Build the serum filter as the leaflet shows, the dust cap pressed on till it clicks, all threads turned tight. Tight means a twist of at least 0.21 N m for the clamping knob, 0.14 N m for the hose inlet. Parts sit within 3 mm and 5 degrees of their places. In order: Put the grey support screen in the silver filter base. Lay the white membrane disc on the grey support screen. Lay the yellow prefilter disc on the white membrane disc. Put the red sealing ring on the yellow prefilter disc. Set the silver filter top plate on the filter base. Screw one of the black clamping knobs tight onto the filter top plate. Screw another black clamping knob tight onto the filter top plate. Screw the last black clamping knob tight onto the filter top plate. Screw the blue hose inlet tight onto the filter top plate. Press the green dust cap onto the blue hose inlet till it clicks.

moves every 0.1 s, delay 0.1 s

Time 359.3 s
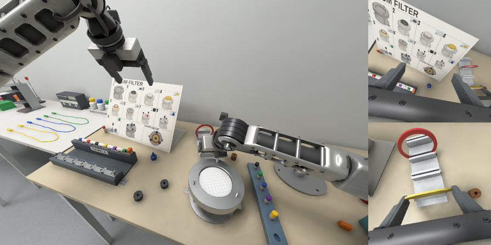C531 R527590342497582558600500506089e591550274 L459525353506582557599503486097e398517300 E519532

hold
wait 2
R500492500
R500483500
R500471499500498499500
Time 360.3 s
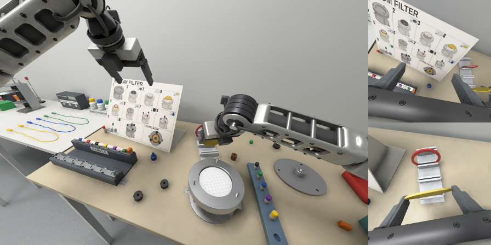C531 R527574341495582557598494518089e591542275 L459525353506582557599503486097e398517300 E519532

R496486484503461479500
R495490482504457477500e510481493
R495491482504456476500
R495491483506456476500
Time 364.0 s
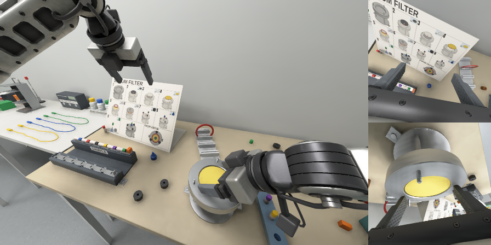C531 R519576302456576549426500433097e613531255 L459525354506582557599503486097e398516300 E519532

hold
R500490500
R501481501499501501500
R503478508494510505500e498486500
R504481515489520510503e496488503
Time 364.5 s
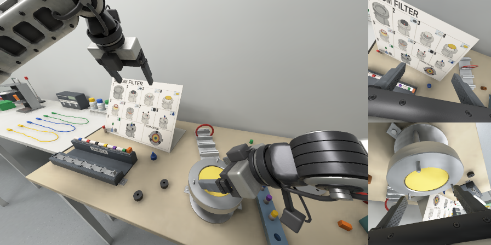C531 R520571303456576548425498434097e613529255 L459525354506582557599503486097e398516300 E519532

R506487522485531515500
R508493527482538518504
R508496530481541520500
R508496530482542520500
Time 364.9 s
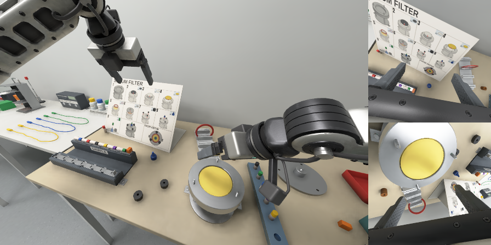C531 R523566313462578550407468480102e610526257 L459525354506582557599503486097e398516300 E519532

R509496530483543520500
R509497530484543521503
R508498529486543521500e490502511
R506499529487543521500e488500512
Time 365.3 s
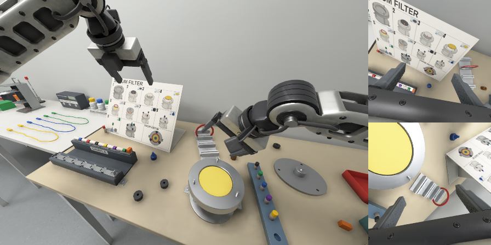C531 R526564326470580551430445546105e606528262 L459525354506582557599503486097e398516300 E519532

R504502529488544522500
R502506529488544522500
R500509529489544522500
R498510528491544522500
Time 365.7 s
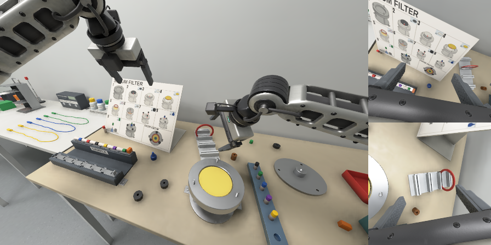C531 R528566338478582553493444583105e600530268 L459525354506582557599503486097e398516300 E519532

R498511528492544522500
R498511529493545523500
R498511529495545523500
R498510528496544523500
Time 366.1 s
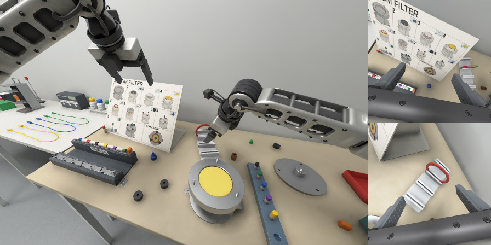C531 R527571351487583555562464570105e591534275 L459525354506582557599503486097e398516300 E519532

R498510527497543523500
R498510526497541522500
R499508520498532517500
R499505513500521511500
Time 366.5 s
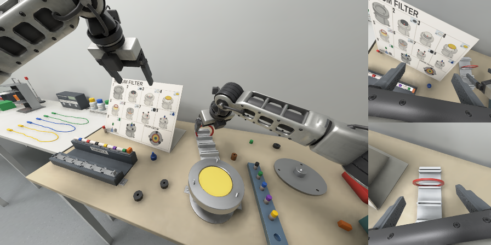C531 R526575362494583556598493520105e581540280 L459525353506582557599503486097e398516300 E519532

R500502506501511505500
hold
R500500500500500500500
hold
R500501501
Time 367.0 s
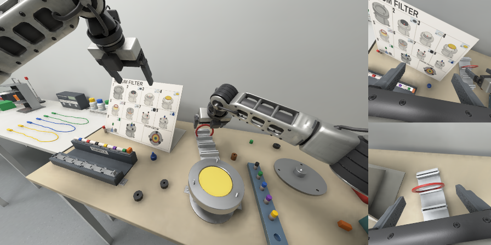C531 R526576365497582557600500506105e577541281 L459525354506582557599503486097e398516300 E519532

R499504502
R499509505500500500496
R497517509
R496523512
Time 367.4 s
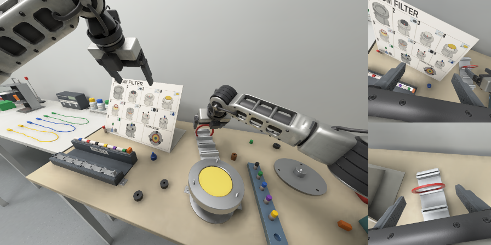C531 R526578366497582557600500506101e576542282 L459525354506582557599503486097e398516300 E519532

R497523510
R498520507
R499515504
R499510501
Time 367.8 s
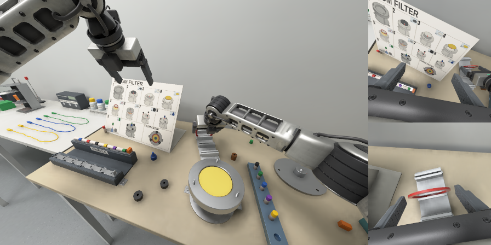C531 R525587370497582557600500506101e572546283 L459525354506582557599503486097e398516300 E519532

hold
R500501500
hold
R500500500500500500486
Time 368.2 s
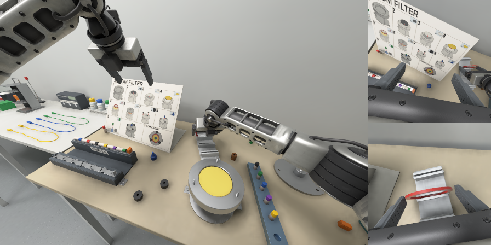C531 R524590370496582557600500506101e571547282 L459525354506582557599503486097e398516300 E519532

hold
hold
R500500500500500500497
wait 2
R500492500
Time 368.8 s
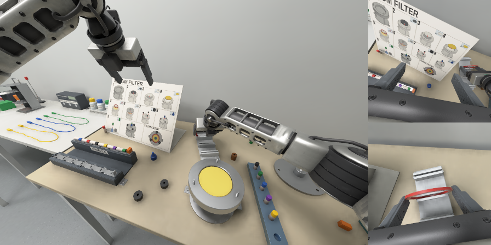C531 R524590370497582557600500506089e571547282 L459525354506582557599503486097e398516300 E519532

R500483500
R500471499500499499500
R500464497500496498500
R498463492501488494500
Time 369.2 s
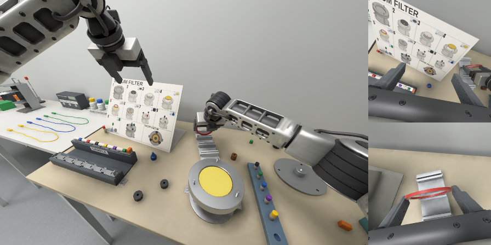C531 R524581370497582557600499507089e572544283 L459525354506582557599503486097e398516300 E519532

R497468485501479489500
R497474478502469484500
R496479472503461480500
R495483469505457477500
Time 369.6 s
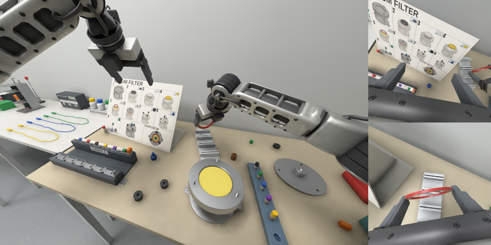C531 R523568362491582557589481542089e577536282 L459525354506582557599503486097e398516300 E519532

R494483468506456477500
R495483468507456477500
R495483468508457477500
R495483469509457477500
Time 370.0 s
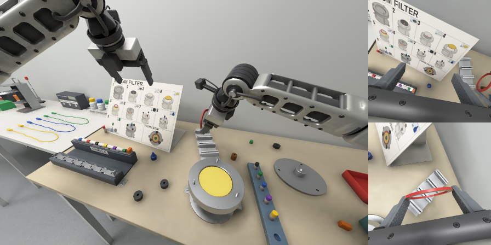C531 R521560349482581556535452580089e587530277 L459525354506582557599503486097e398516300 E519532

R494483469510456478500
R495484469511456478500
R496487468513457478500
R497495468514458478500
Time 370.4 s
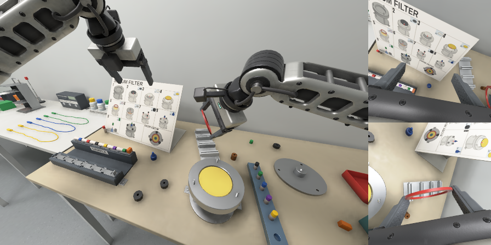C531 R519553335473579555464439571089e595525272 L459525354506582557599503486097e398516300 E519532

R499502469515458478500
R501510469516458478500
R502516469518458478500
R502518469519459479500e519504481
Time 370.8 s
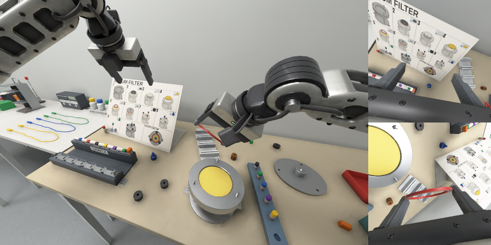C531 R518555321465577554416449518089e602525265 L459525354506582557599503486097e398516300 E519532

R502517469519459479500e520505480
R503517469520460479500e518506480
R503517471520463480500
R502513478517471485500
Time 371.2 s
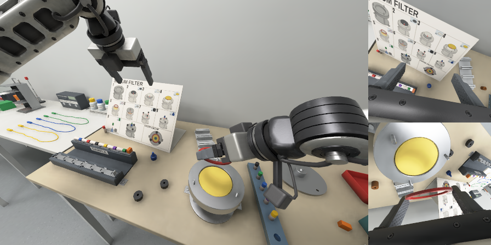C531 R519563308456573552413481454089e611527257 L459525354506582557599503486097e398516300 E519532

R501509485511480490500
R500504493505490495500
hold
R500500500
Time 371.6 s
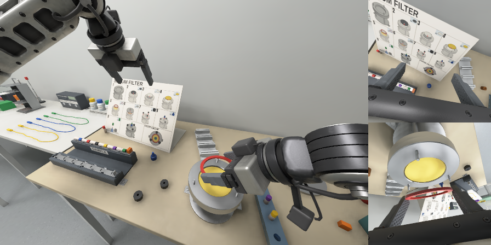C531 R520566302452572551427500432089e614529252 L459525354506582557599503486097e398516300 E519532

hold
R500501500
R500505500
R500510500501500500500
R500516499
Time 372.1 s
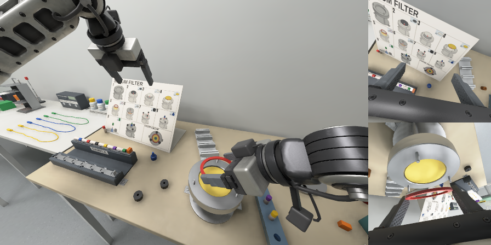C531 R520567302452572551427500432089e615530252 L459525354506582557599503486097e398516300 E519532

R501519499
R500517500
R500511500501500500500
R500507500
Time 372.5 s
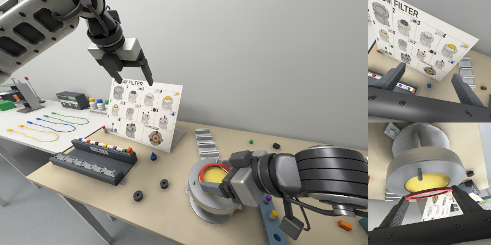C531 R520574302452571552427500432089e615534252 L459525354506582557599503486097e398516300 E519532

R500504500
R500502500
R500501500500500500508
hold
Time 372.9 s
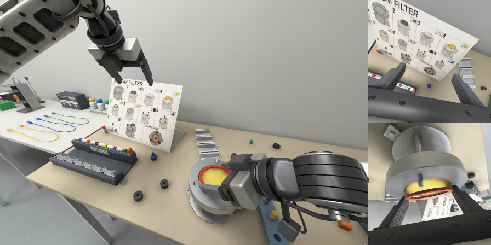C531 R520576302452571552427501432092e615536252 L459525354506582557599503486097e398516300 E519532

hold
hold
R500491500
R502480500
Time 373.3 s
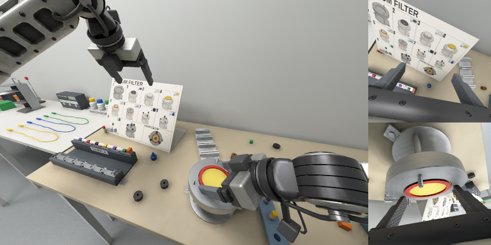C531 R520576302452571552427500432097e615536252 L459525354506582557599503486097e398516300 E519532

R511471502501501498500
R521466505502502496500
R533464507504503494500
R542465508505504493500e513480468
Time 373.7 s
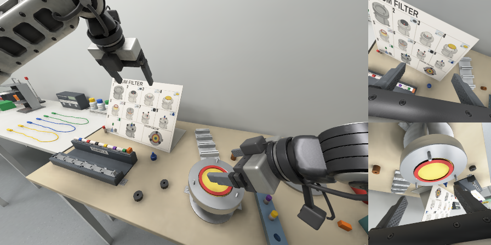C531 R526563303456571555425505434097e617529249 L459525354506582557599503486097e398516300 E519532

R545466509505504492500
R542468509505504492500
R532476507504503494500
R521485504503502496500
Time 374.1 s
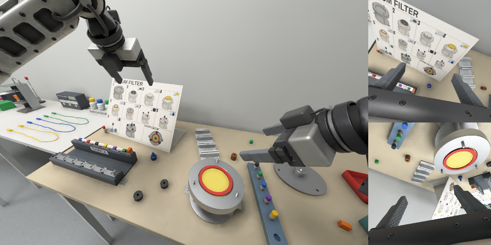C531 R544549307468571562423518439097e622522235 L459525354506582557599503486097e398516300 E519532

R510492502
hold
R500500501
hold
hold
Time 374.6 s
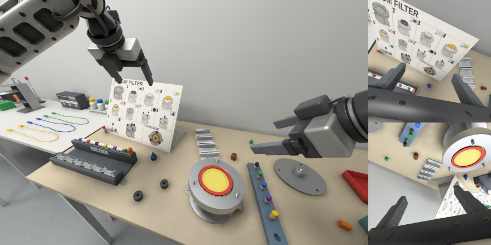C531 R548546308470571564423521440097e623522232 L459525354506582557599503486097e398516300 E519532

hold
B495500501
B483500503
B469500506
B462500507
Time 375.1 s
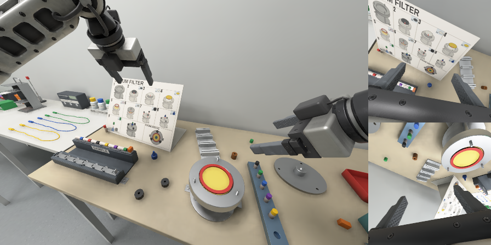C532 R548546308470571564423521440097e622521232 L459525353506582557599503486097e398516299 E519532

B466500506
B481500503
hold
hold
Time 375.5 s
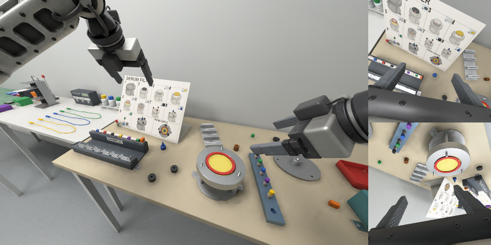C531 R548546308470571564423522440097e623522233 L460525354506582557599502486097e398516300 E519532

hold
hold
hold
hold
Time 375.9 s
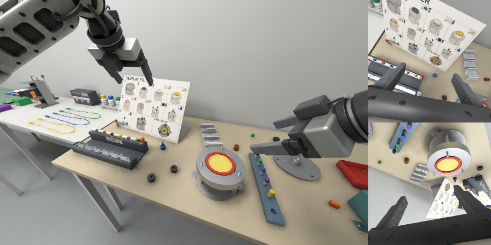C531 R548546308470571564423521440097e623522232 L459525354506582557599503486097e398516300 E519532

R504502502497506504500
R508506503493515509497
R515510506488526515500
R520513508484535520497
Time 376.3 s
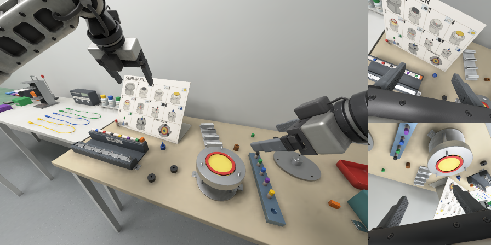C531 R550547309473573563413510451094e623522232 L459525354506582557599503486097e398516300 E519532

R523515509484541523500
R524516509485544523500e499501503
R524516510486545522500e499499504
R523515510488546522495
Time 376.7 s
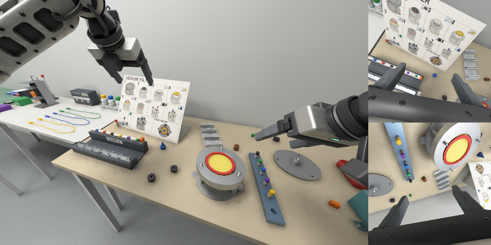C531 R560554313485580558404473512091e622523234 L459525354506582557599503486097e398516300 E519532

R523515509490546521500
R524515509492547520500
R524515509493548519500
R523515509495548519495
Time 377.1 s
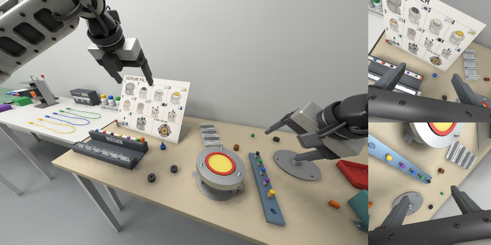C531 R571560317498585552447455571086e622524236 L459525354506582557599503486097e398516300 E519532

R523515509497549518500e497502508
R524514509499549517500e497501507
R524513509501549515500
R524514509503550515496
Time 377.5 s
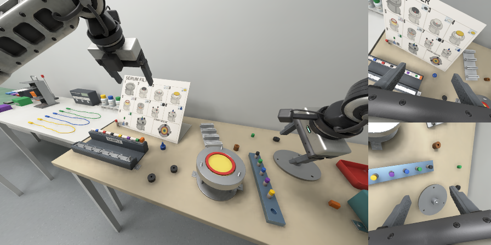C531 R581567320511588546519453586081e621525240 L459525354506582557599503486097e398516300 E519532

R524515509505550514500
R523514509506550513497
R523514509508550512500
R524514509510550511500
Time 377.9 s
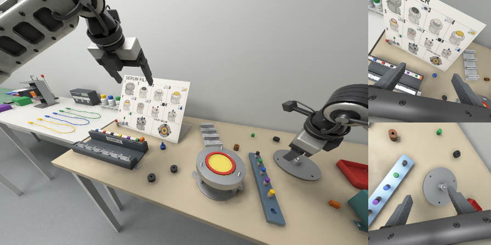C531 R591573324525589539580459544074e619529244 L459525354506582557599503486097e398516300 E519532

R524514509512549510500e495505510
R523513509514549509495e495507510
R523513509516549508500e495511510
R524514509517549507500e494512511
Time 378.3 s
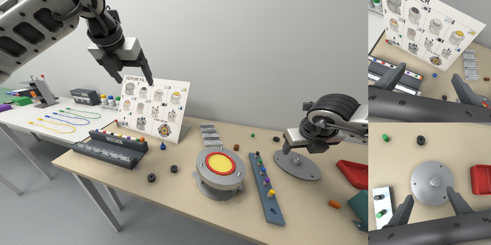C531 R601579328538587532591471471069e617533248 L459525354506582557599503486097e398516300 E519532

R523513509519547506500e493510510
R521512508519544505497
R517509506516534504500
R511506504511523502500
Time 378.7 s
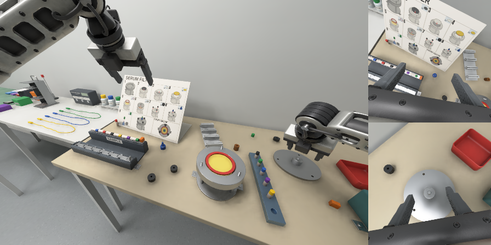C531 R611584332550583525553493416066e615537252 L459525354506582557599503486097e398516300 E519532

R505503502506511501500
R502501501502503500500
hold
hold
